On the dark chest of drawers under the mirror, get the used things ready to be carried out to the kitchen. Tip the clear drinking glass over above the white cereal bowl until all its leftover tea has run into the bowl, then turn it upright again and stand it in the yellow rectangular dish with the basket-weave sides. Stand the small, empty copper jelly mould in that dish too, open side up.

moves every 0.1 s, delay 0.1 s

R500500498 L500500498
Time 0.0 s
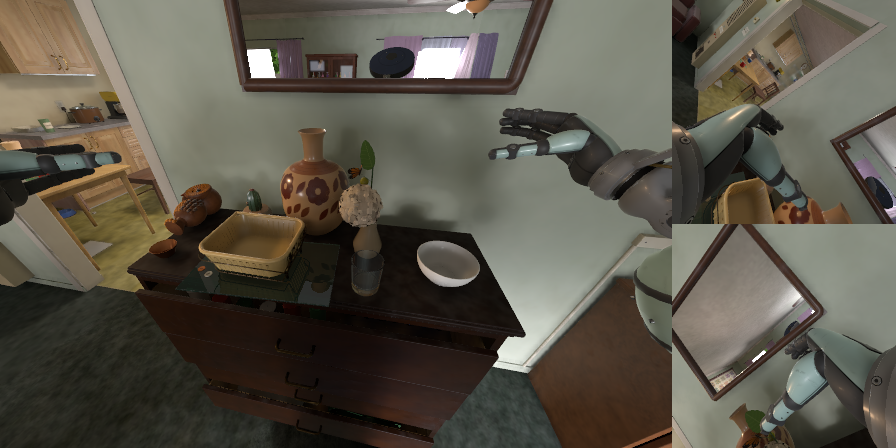C533 R570516348419507559553464577096t515488623i521606624m504606625r487607622e621590260 L413521333549503587587492452096t515512623i521394624m504394625r487393622e367578245

R498496498499500499500
R494492497497500498500
R488489497495499497500
R483488497493499495500
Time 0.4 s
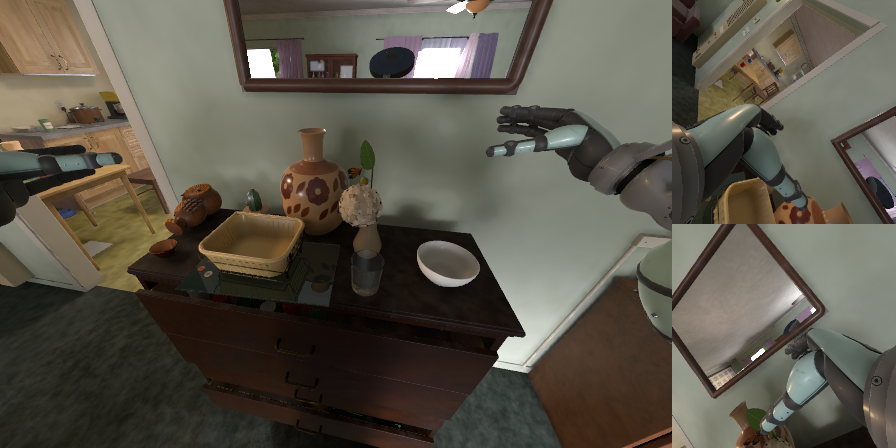C533 R568514348419510558552465578096t515488623i521606624m504606625r487607622e622588261 L413521333549503587587492452096t515512623i521394624m504394625r487393622e367578245

R479492497491499493500
R476499496488499492500
R476510496486498491500
R477520496485498490500
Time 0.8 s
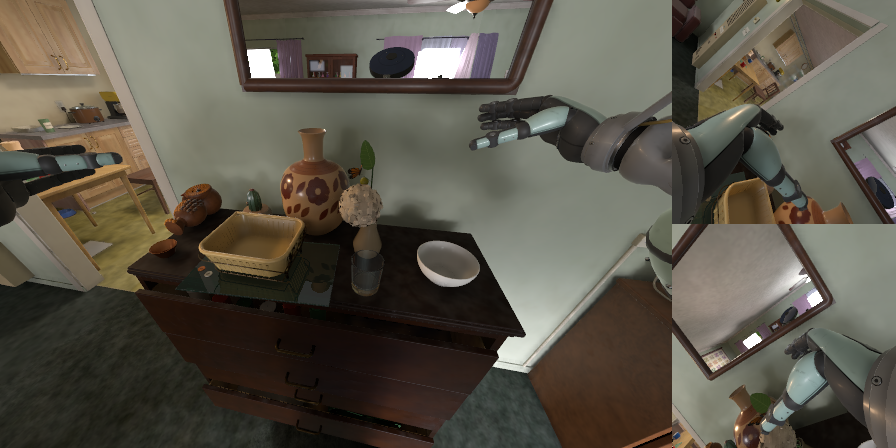C533 R558513348420527554548472583096t515488623i521606624m504606625r487607622e627574267 L413521333548503587587492452096t515512623i521394624m504394625r487393622e367578245

R478531497485498489500
R480540497485498489500
R481547498485498489500
R481549498485499490500
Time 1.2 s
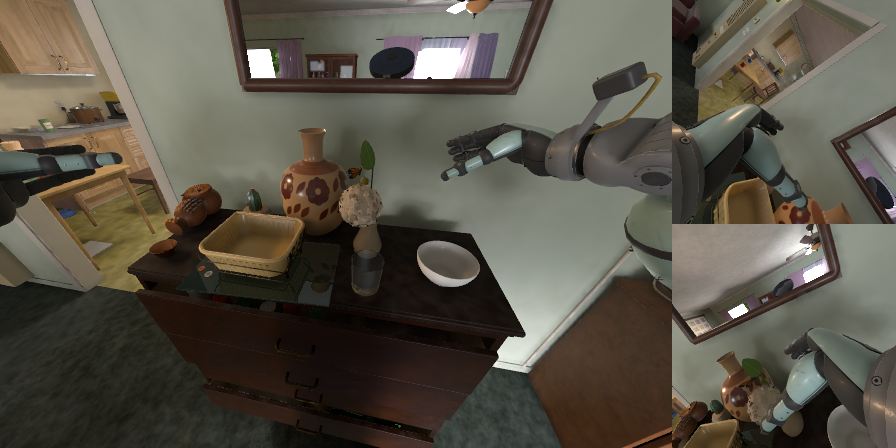C533 R549529347425550544542485589096t515488623i521606624m504606625r487607622e629565272 L413521333549503587587492452096t515512623i521394624m504394625r487393622e367578245

R481549498487499491500
R481549498489498492500
R482549498491499494500
R482549497493499495500
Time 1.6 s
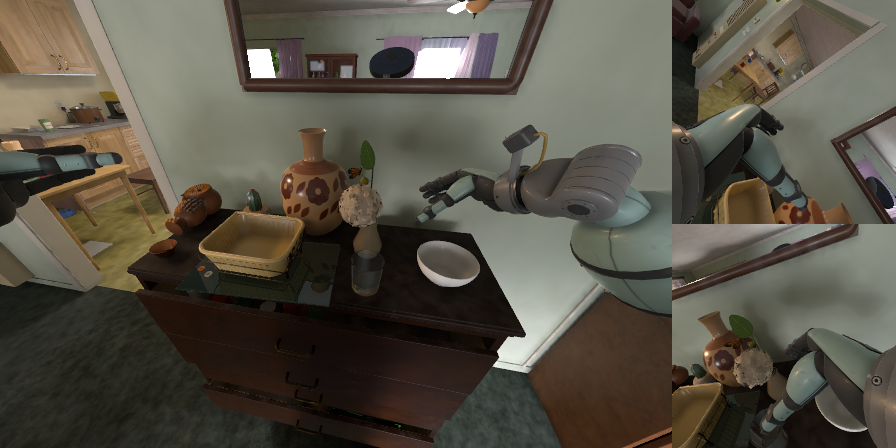C533 R542550347431565532539496592096t515488623i521606624m504606625r487607622e625568275 L413521333549503587587492452096t515512623i521394624m504394625r487393622e367578245

R482549497495500497500
R483547497
R485542497
R488535497
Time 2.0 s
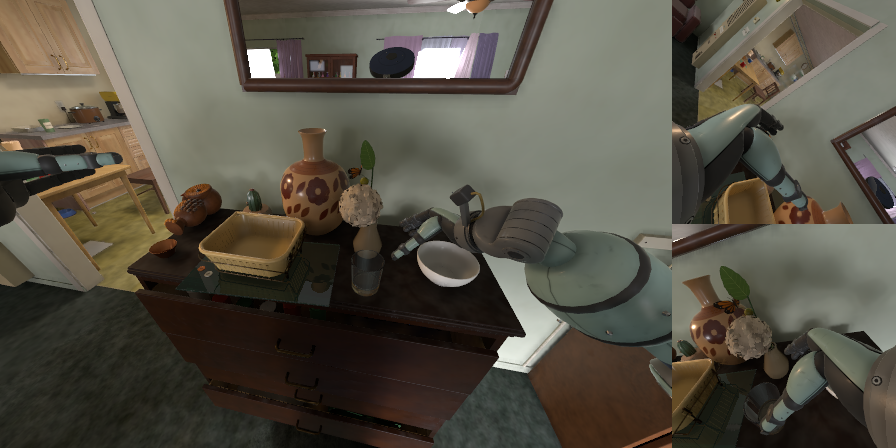C533 R534570346434569528539500592096t515488623i521606624m504606625r487607622e621577275 L413521333549503587587492452096t515512623i521394624m504394625r487393622e367578245

R491526498500500499500e491514500
R494518498
R497510498
R499505498
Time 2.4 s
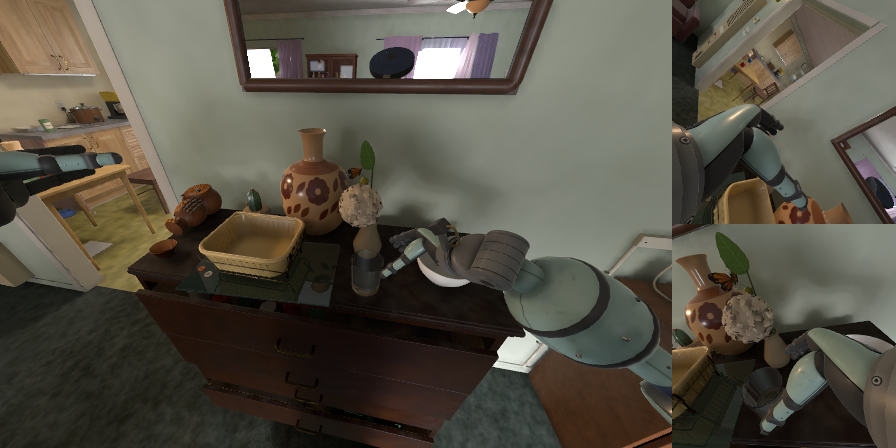C533 R531580346434570528539500592096t515488623i521606624m504606625r487607622e619583273 L413521333549503587587492452096t515512623i521394624m504394625r487393622e367578245

hold
hold
hold
hold
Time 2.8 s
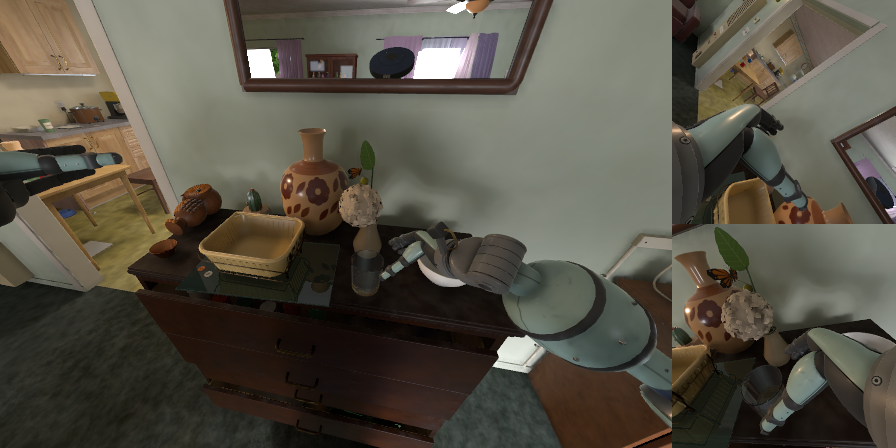C533 R531581346434570528539500592096t515488623i521606624m504606625r487607622e619584272 L413521333549503587587492452096t515512623i521394624m504394625r487393622e367578245

R500498499
R500497498
hold
hold
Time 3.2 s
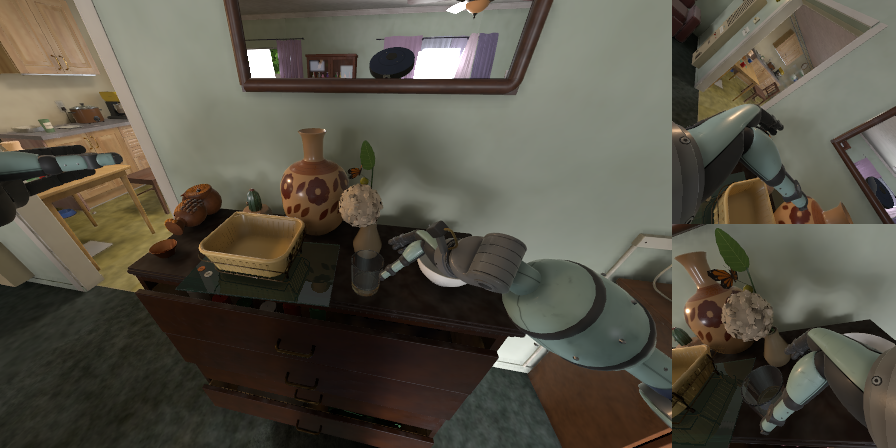C533 R530581346434570528539500592096t515488623i521606624m504606625r487607622e619584272 L413521333549503587587492452096t515512623i521394624m504394625r487393622e367578245

R501499498
hold
R500500499
R496503500
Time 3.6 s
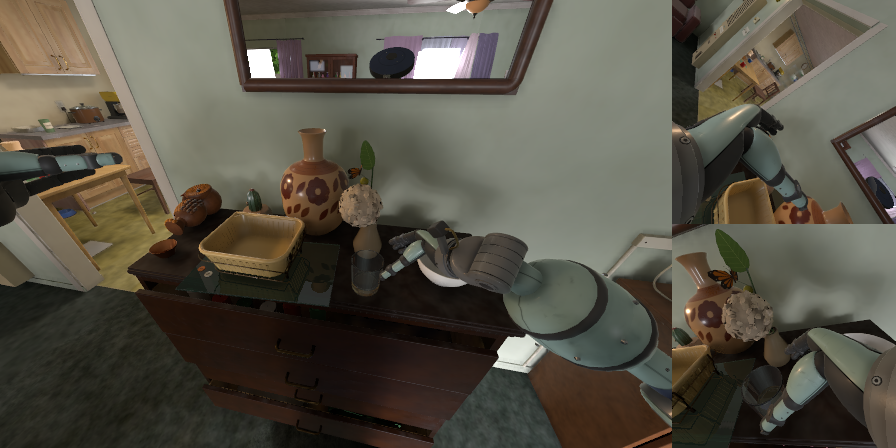C533 R531581346434570528539500592096t515488623i521606624m504606625r487607622e619584272 L413521333549503587587492452096t515512623i521394624m504394625r487393622e367578245

R492507502
R488511504
R486514506500500501500
R486515506
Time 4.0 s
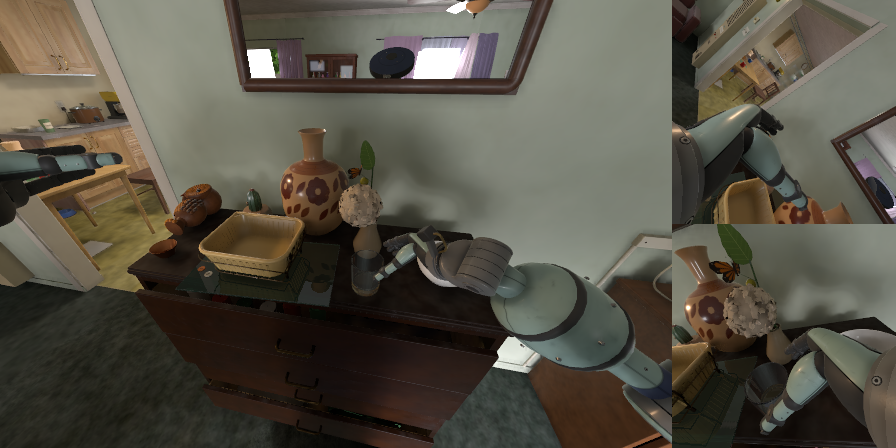C533 R527584347434570528539500592096t515488623i521606624m504606625r487607622e616587274 L413521333549503587587492452096t515512623i521394624m504394625r487393622e367578245

R486514505
R487513504
R488512503
R491510502
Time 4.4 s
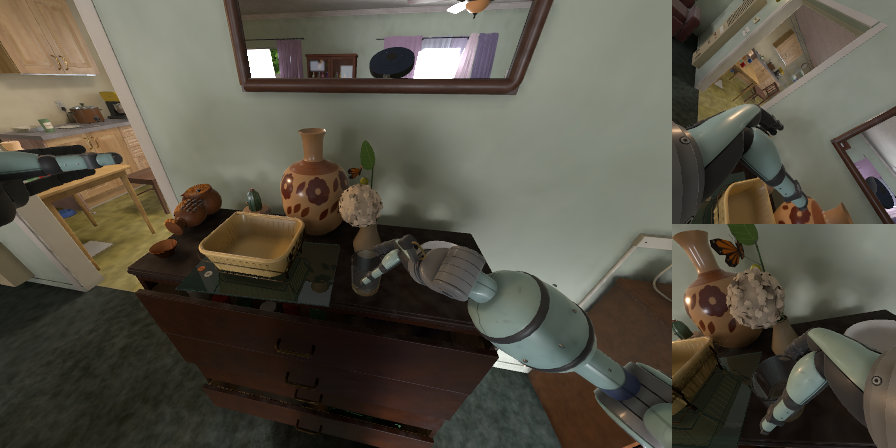C533 R521590350433569528539500592096t515488623i521606624m504606625r487607622e610592275 L413521333549503587587492452096t515512623i521394624m504394625r487393622e367578245

R493506501501500500500
R497503499
hold
hold
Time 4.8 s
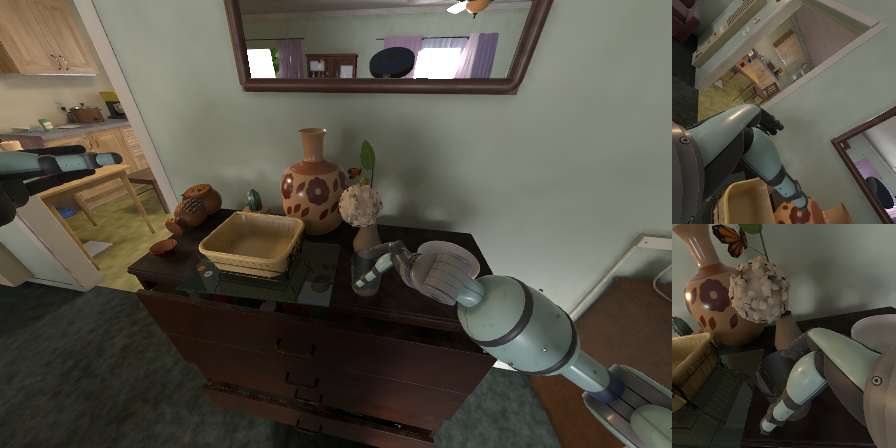C533 R519593351433569528539500592096t515488623i521606624m504606625r487607622e608595276 L413521333549503587587492452096t515512623i521394624m504394625r487393622e367578245

hold
R500499499t500503501i500496501m500496500r500496500
Rt500505501i500495501m500495500r500495500
Ri500496501m500495500r500495500
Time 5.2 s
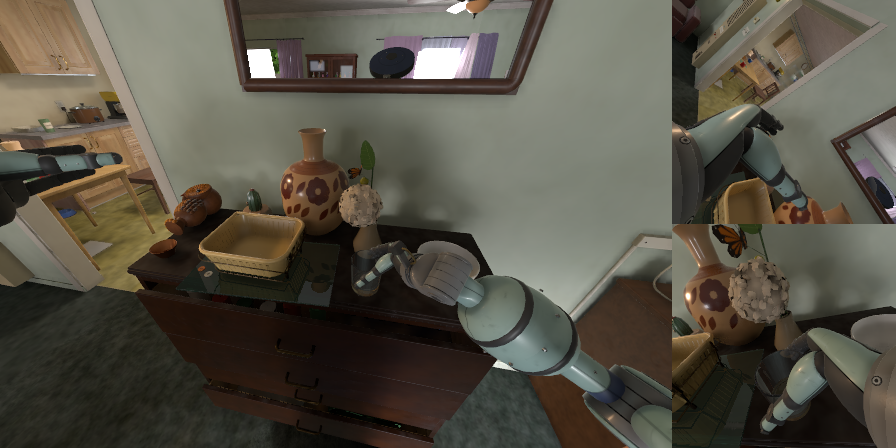C533 R519593351433569528539500592096t515489624i521603625m504604625r488604622e608595276 L413521333549503587587492452096t515512623i521394624m504394625r487393622e367578245

Rt500504500i500495500m500495500r500495500
Rt500506500i500495500m500495500r500495500
Rt500506500i500495500m500495500r500495500
Rt500506500i500495500m500495500r500495500
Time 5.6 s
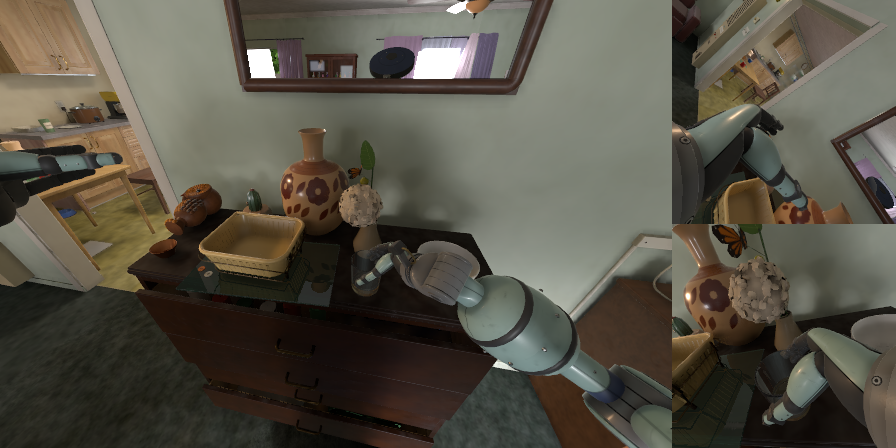C533 R519593351433569528539500592085t515497624i521596625m504598625r488598622e608595276 L413521333549503587587492452096t515512623i521394624m504394625r487393622e367578245

Rt500506500i500495500m500495500r500495500
Rt500506500i500501500m500495500r500495500
Rt500506500m500495500r500495500
Rt500502500i500499500m500499500r500495500
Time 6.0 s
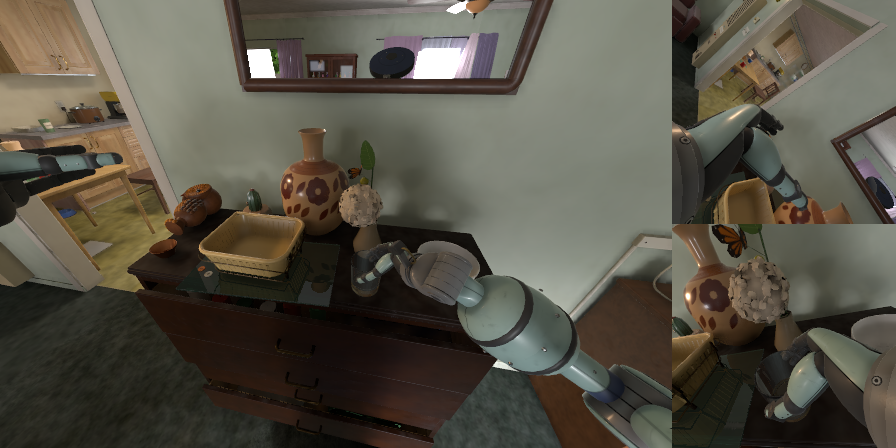C533 R519593351433569528539500592075t515503624i521594625m504592625r488591622e608595276 L413521333549503587587492452096t515512623i521394624m504394625r487393622e367578245

Rt500516500i500488501m500496500
Rt501531497i500481500m500491499
Rt502540494i500478499m500488499r500494500
Rt502538494m500488499
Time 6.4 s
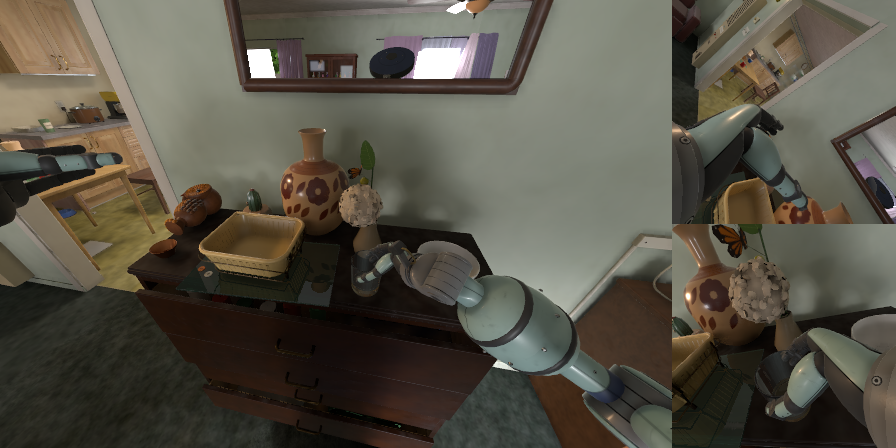C533 R519593351433569528539500592070t515506624i521590626m504592625r488588622e608595276 L413521333549503587587492452096t515512623i521394624m504394625r487393622e367578245

Rt502539493i499478499m500486499r500494500
R500497498t502540493
R500493498
R500486499
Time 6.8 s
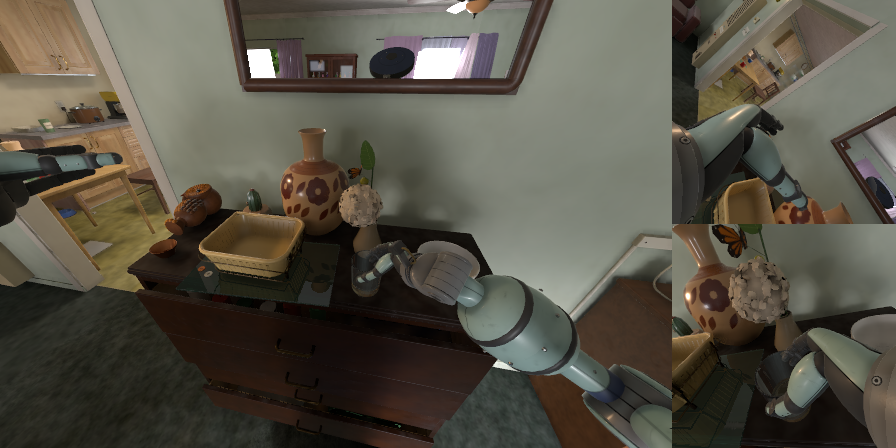C533 R519593351434569528539500592070t515506625i520590626m504591625r487587622e608595276 L413521333549503587587492452096t515512623i521394624m504394625r487393622e367578245

R500481499
R502476499
R504472498
R510471499e502485513
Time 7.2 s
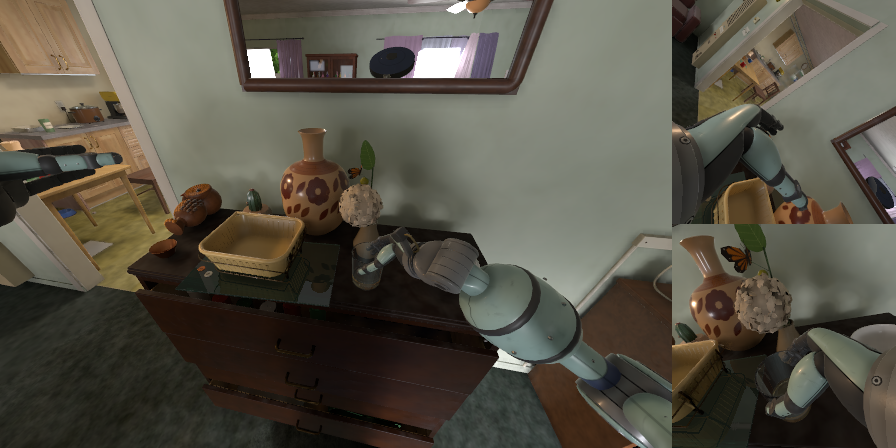C533 R519585351433569528539500592070t515506625i520590626m504591625r487587622e607593279 L413521333549503587587492452096t515512623i521394624m504394625r487393622e367578245

R516474501e508483509
R524478503
R530482503
R537486504
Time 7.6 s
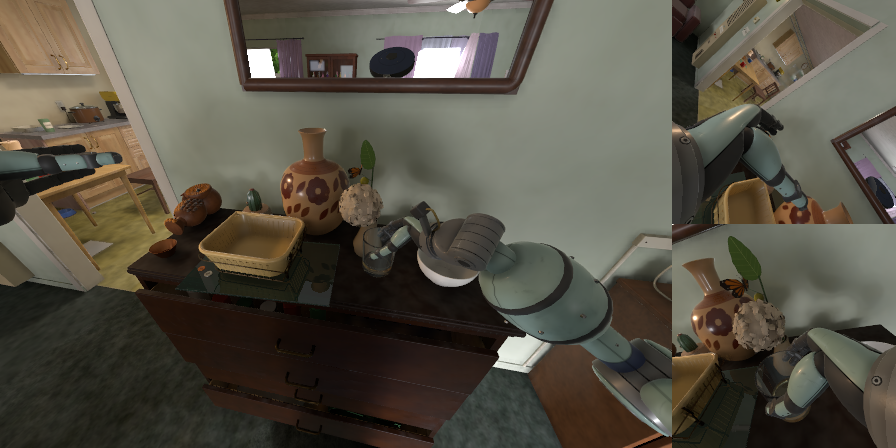C533 R527575352434569528539500592070t515506625i520590626m504591625r487587622e611586281 L413521333549503587587492452096t515512623i521394624m504394625r487393622e367578245

R542490504500500498500
R545491505501500496500
R546492505501500494500
R546492505501500491500
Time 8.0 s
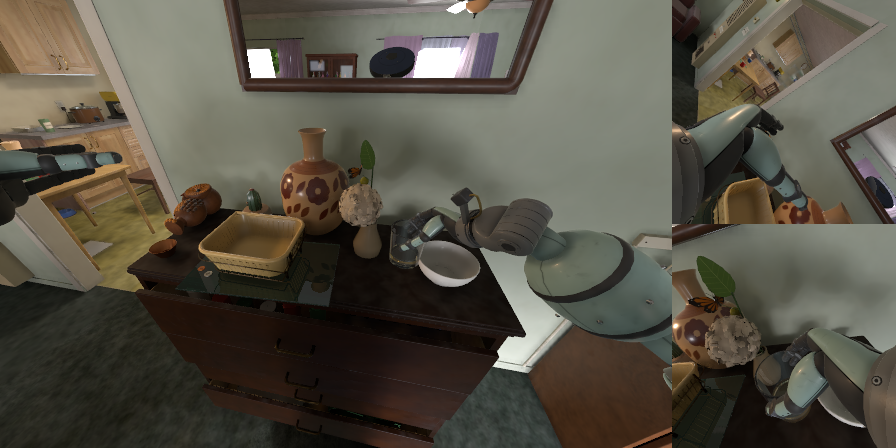C533 R543572355436572528539498592070t515506625i520590626m504591625r487587622e623578272 L413521333549503587587492452096t515512623i521394624m504394625r487393622e367578245

R545492505502500489500e516476489
R545491505502500487500 L499499497
R545491504502499485500
R544491504502499485500
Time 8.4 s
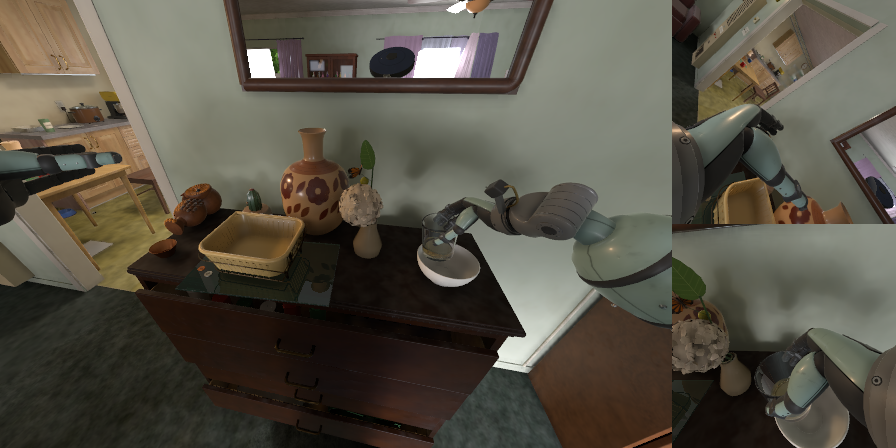C533 R562569357449581529537490592070t515506625i520590626m504591625r487587622e632565264 L413521333549503587587492452096t515512623i521394624m504394625r487393622e367578245

R542492504502500485500
R537493503502500487500
R532494501502500489500
R525496500502500491500
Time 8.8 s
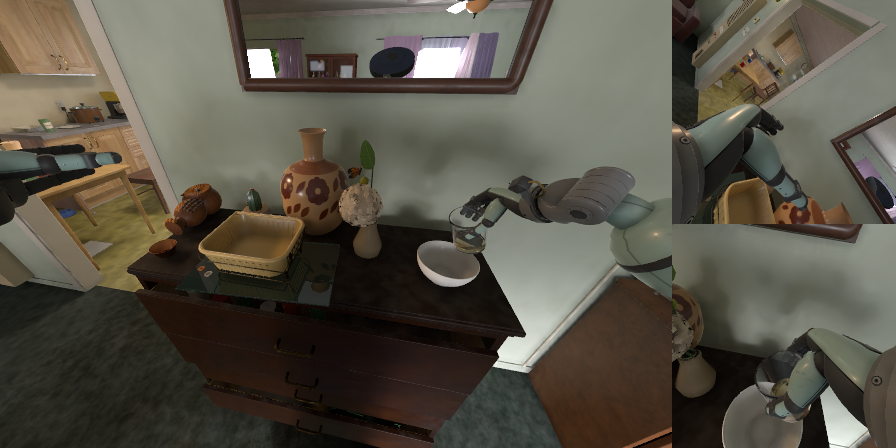C533 R579567360465589531533481592070t515506625i520590626m504591625r487587622e637556258 L413521333549503587587492452096t515512623i521394624m504394625r487393622e367578245

R519496499502500493500
R512497498501500496500
hold
Rt501540493r501494500
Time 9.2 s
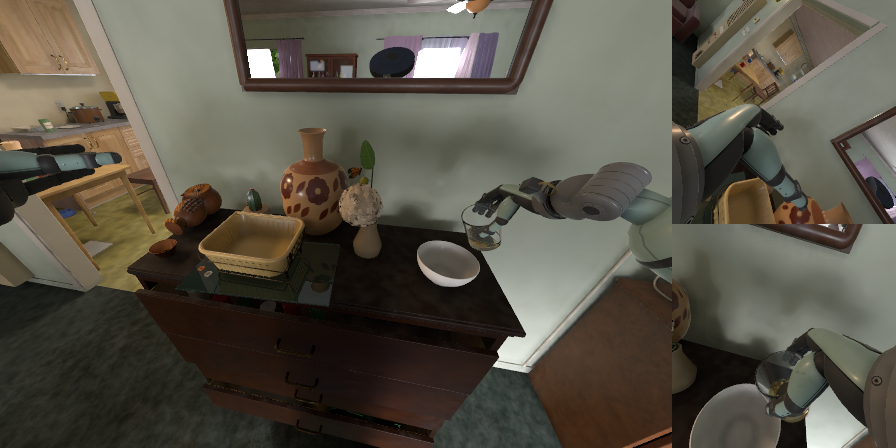C533 R585566361473591532531477592070t515506625i520589626m504591625r487587622e639551255 L413521333549503587587492452096t515512623i521394624m504394625r487393622e367578245

hold
hold
hold
hold
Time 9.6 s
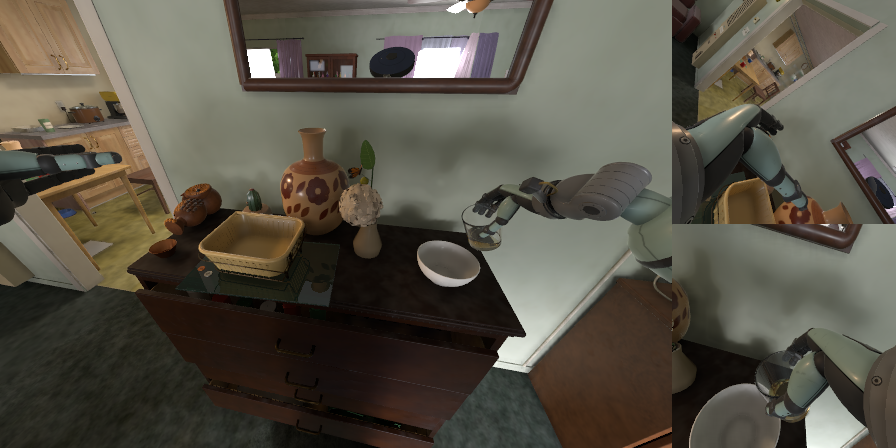C533 R585566361473591532531477592070t515505625i520589626m504591625r487587622e639551254 L413521333549503587587492452096t515512623i521394624m504394625r487393622e367578245

R503499496
hold
hold
hold
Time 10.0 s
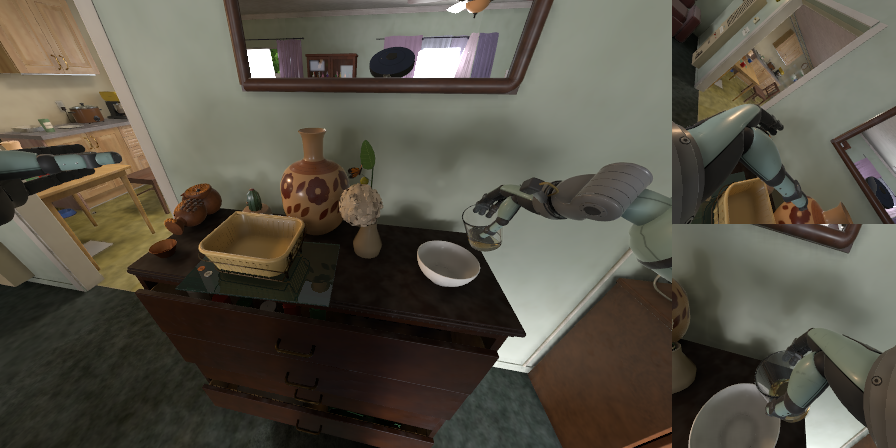C533 R585566361473591532531477592070t515505625i520589626m504591625r487587622e639551254 L413521333549503587587492452096t515512623i521394624m504394625r487393622e367578245

R501499497501500497500
R500500497502500494500
R499501497503499489500
R498502496503499486500
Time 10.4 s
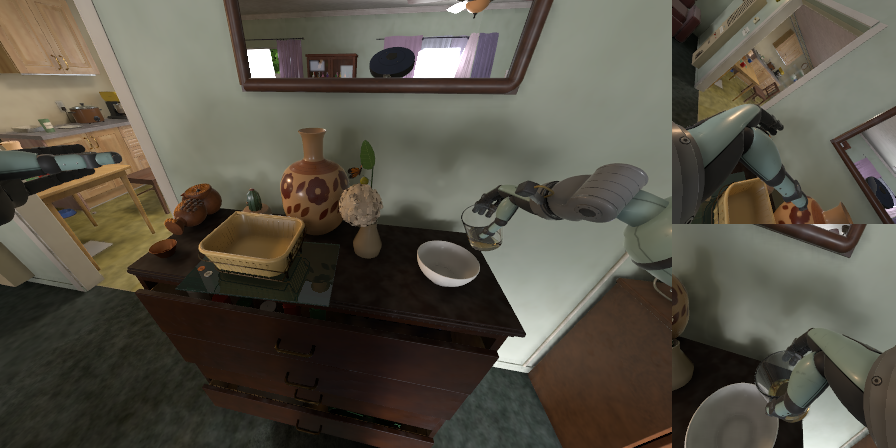C533 R585567361478592533529474592070t515505625i520589626m504591625r487587622e638552255 L413521333549503587587492452096t515512623i521394624m504394625r487393622e367578245

R497503496503499483500
R497504497503499482500t500540493i500479499
R496506498504499482500
R495507497504499482500
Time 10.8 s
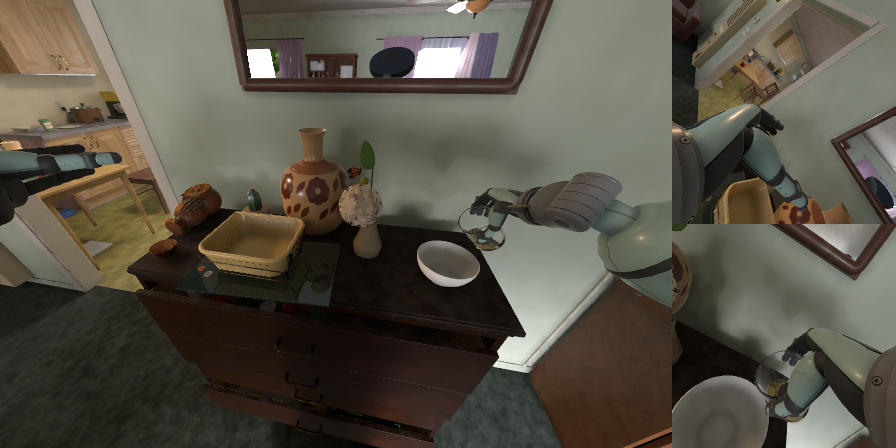C533 R584569361500593537520464591070t515505625i521589626m504591625r487587622e636556260 L413521333549503587587492452096t515512623i521394624m504394625r487393622e367578245

R495508496504499482500
R494509496503499482500
R494508497503499483500
R494507497503499485500
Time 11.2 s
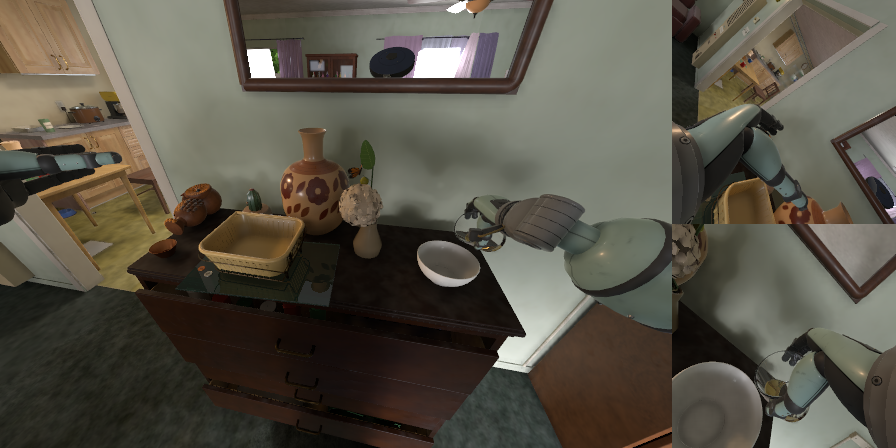C533 R583573360522588541509456589070t515505625i521589626m504591625r487587622e633561264 L413521333549503587587492452096t515512623i521394624m504394625r487393622e367578245

R495506497503499486500
R496506497502500487500
R496505497502500489500
R496504497502500490500
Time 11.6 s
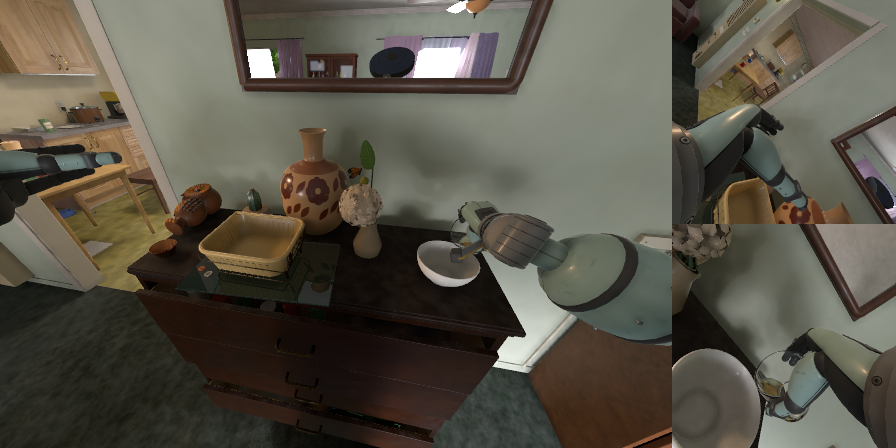C533 R581576360538581544499452588070t515505625i521589626m504591625r488587622e630566268 L413521333549503587587492452096t515512623i521394624m504394625r487393622e367578245

R496503497502499491500
R496502497502499492500
R497502497502499492500
R497502497502500492500
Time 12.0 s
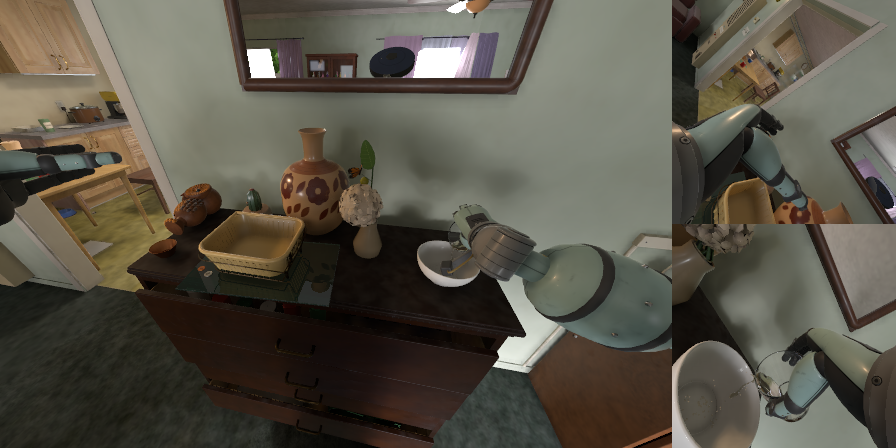C533 R580577360547575547492450587070t515505625i521589626m504591625r488587622e628569270 L413521333549503587587492452096t515512623i521394624m504394625r487393622e367578245

R496503497501500492500
R496502497501500492500
R496502497502499492500
R496502497502499492500
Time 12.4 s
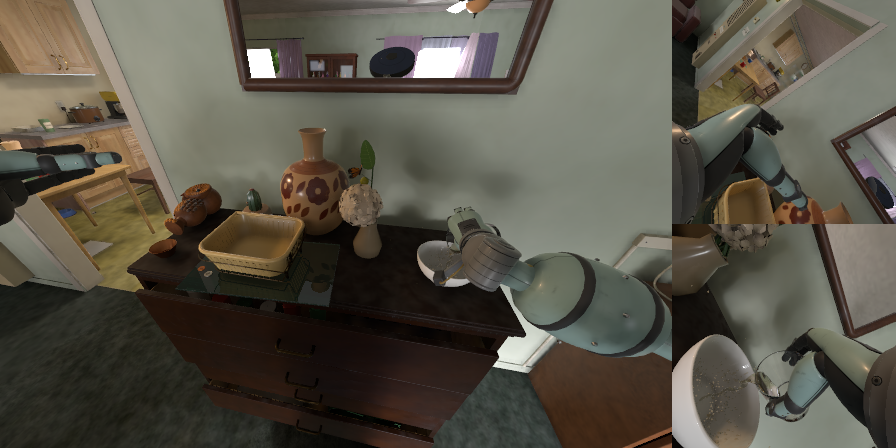C533 R579578360555568548487450586070t515505625i521589626m504591625r488587622e627571271 L413521333549503587587492452096t515512623i521394624m504394625r487393622e367578245

R496502497502500491500
R496501498502500490500
R494501497503499489500e490507510
R493500497503499487500e489507511
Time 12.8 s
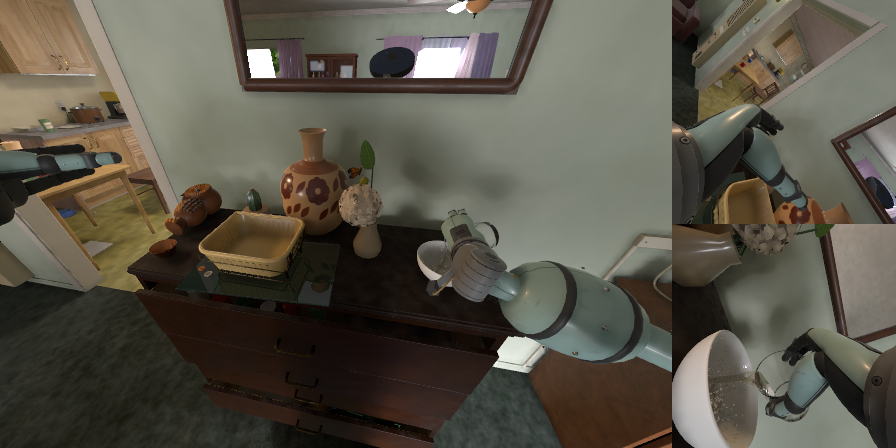C533 R577579360563559550479450584070t515505625i521589626m504591625r488587622e625573273 L413521333549503587587492452096t515512623i521394624m504394625r487393622e367578245

R492499496504499484500e488509511
R491499496504499482500e487510512
R491500496504499483500
R493499497503500484500
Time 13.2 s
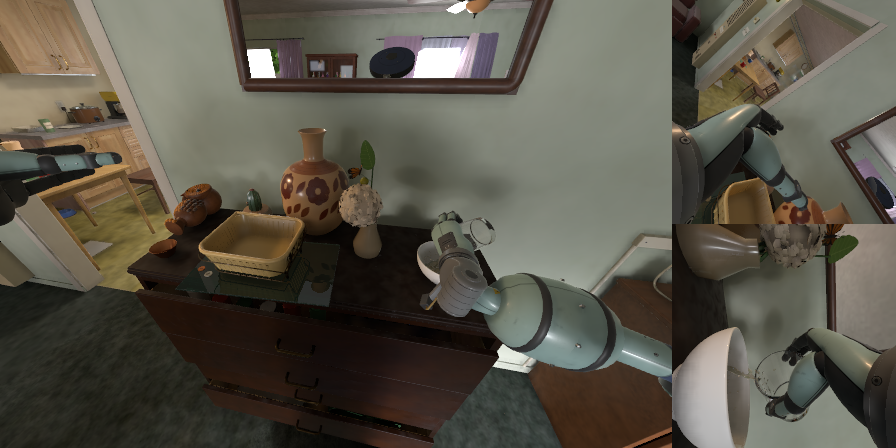C533 R574579359574541554467452581070t515505625i521589626m504591625r488587622e622576275 L413521333549503587587492452096t515512623i521394624m504394625r487393622e367578245

R494499497503500487500
R495499497502499491500
hold
hold
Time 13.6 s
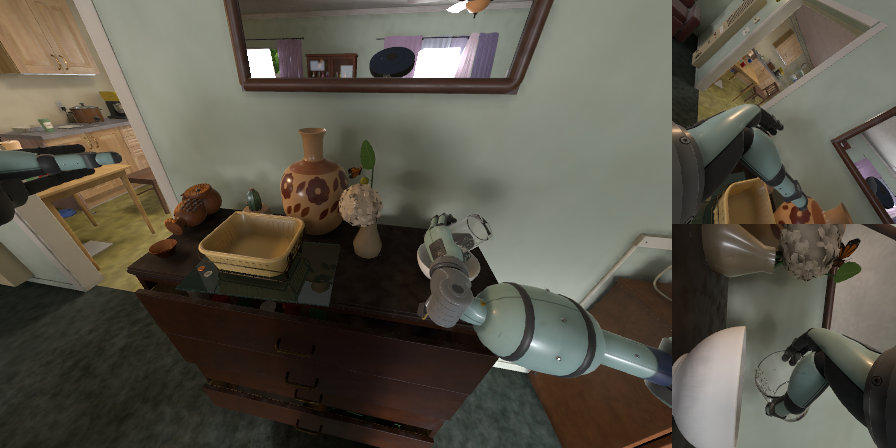C533 R572579358579527556459455580070t515505625i521589626m504591625r488587622e620578277 L413521333549503587587492452096t515512623i521394624m504394625r487393622e367578245

hold
hold
R500499498501500499500
hold
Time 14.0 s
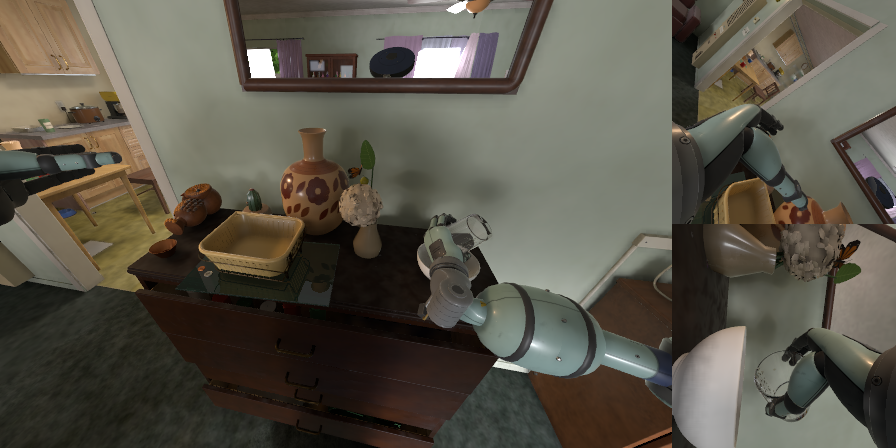C533 R572579358579527556459455579070t515505625i521589626m504591625r488587622e620578277 L413521333549503587587492452096t515512623i521394624m504394625r487393622e367578245

hold
hold
Rt499540492
hold
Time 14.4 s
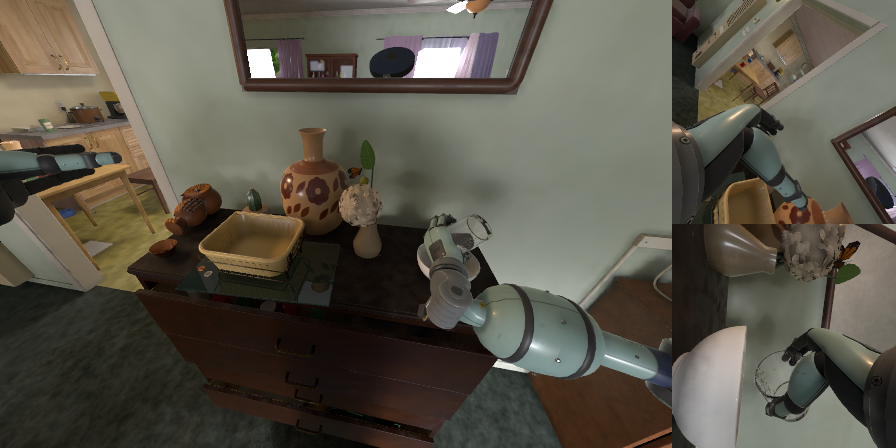C533 R572579358579526556459455579070t515505625i521589626m504591625r488587622e620578277 L413521333549503587587492452096t515512623i521394624m504394625r487393622e367578245

R500498499
hold
R499498499
hold
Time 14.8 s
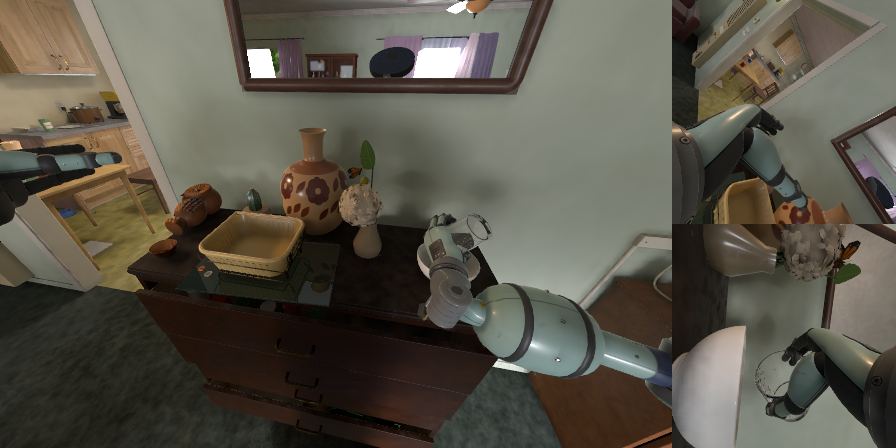C533 R572579359579526556459455579070t515505624i521589626m504591625r488587622e620578277 L413521333549503587587492452096t515512623i521394624m504394625r487393622e367578245

hold
R500499498
hold
hold
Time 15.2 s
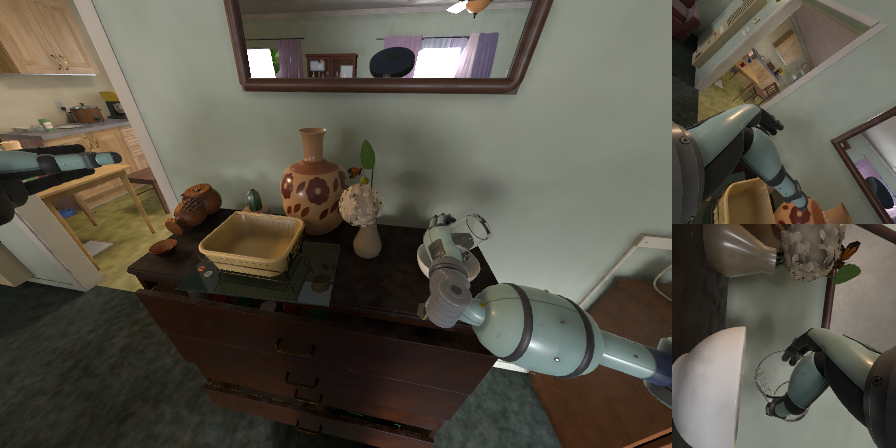C533 R572579359579526556459455579070t515505624i521589626m504591625r488587622e620578277 L413521333549503587587492452096t515512623i521394624m504394625r487393622e367578245

hold
hold
hold
hold
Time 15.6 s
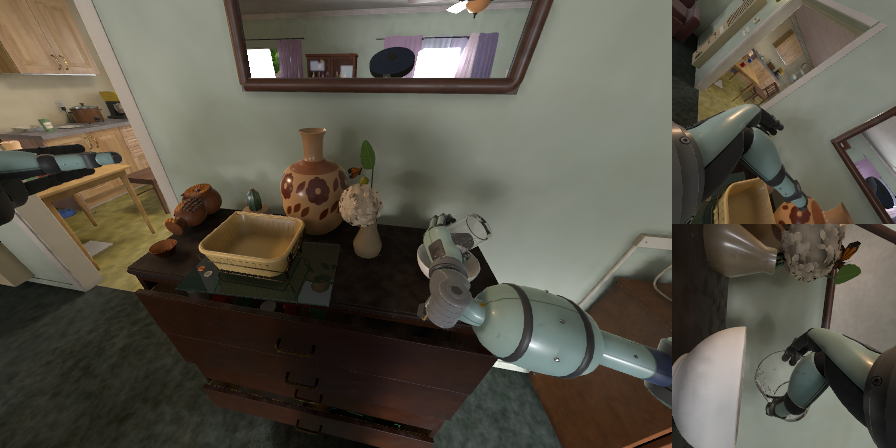C533 R572579359579526556459455579070t515505624i521589626m504591625r488587622e620578277 L413521333549503587587492452096t515512623i521394624m504394625r487393622e367578245

hold
hold
hold
hold
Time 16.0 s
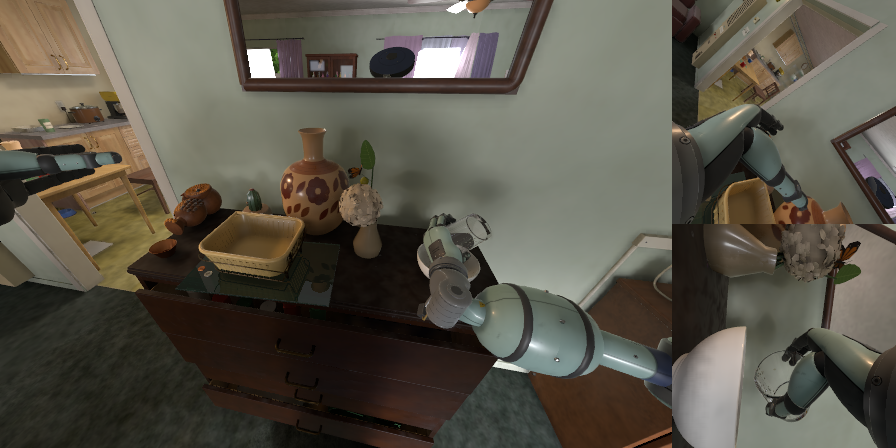C533 R572579359579526556459455579070t515505624i521589626m504591625r488587622e620578277 L413521333549503587587492452096t515512623i521394624m504394625r487393622e367578245

hold
hold
hold
hold
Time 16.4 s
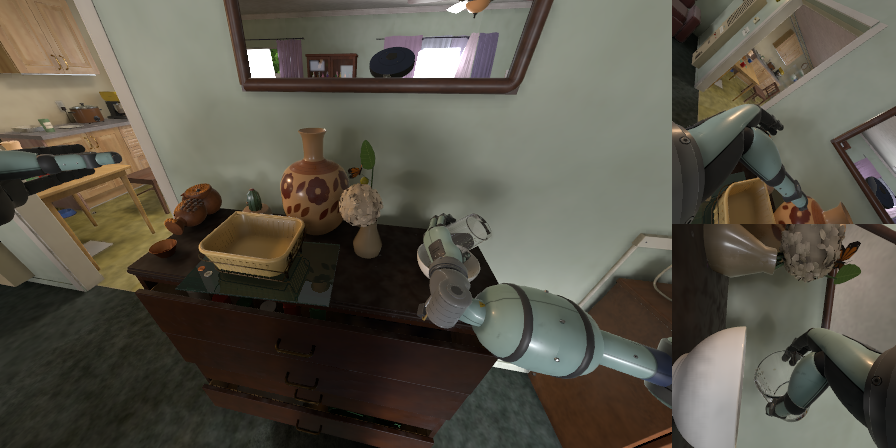C533 R572579359579526556459455579070t515505624i521589626m504591625r488587622e620578277 L413521333549503587587492452096t515512623i521394624m504394625r487393622e367578245

hold
hold
hold
hold
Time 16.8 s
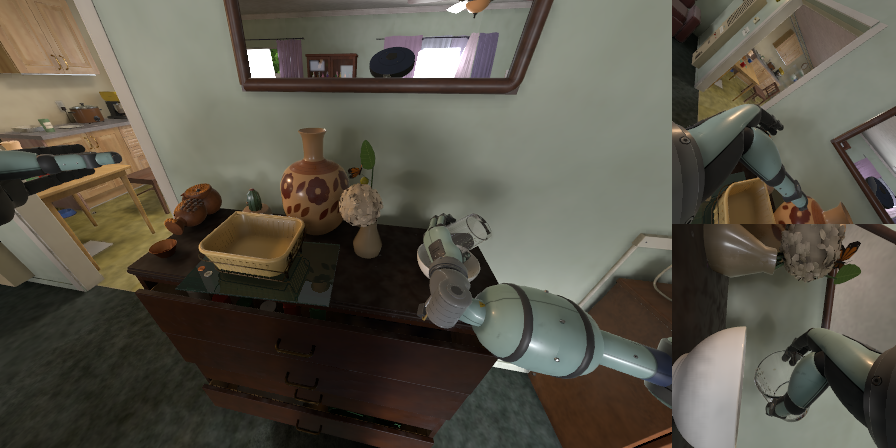C533 R572579359579526556459455579070t515505624i521589626m504591625r488587622e620578277 L413521333549503587587492452096t515512623i521394624m504394625r487393622e367578245

hold
hold
hold
hold
